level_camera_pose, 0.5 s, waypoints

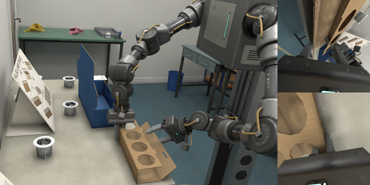R -15 618 983, 2 100 -8, -96 0 -29, 15. L 126 560 916, -76 58 28, -64 -74 -20, 61. Base. Camera 633, 4 38 92, 99 -11 0
R496655496502600492404500471015 L531640479424558528436426480061 B500500500

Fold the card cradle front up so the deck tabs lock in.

R497656496502600492405500470000 L525641475429564530430432478036
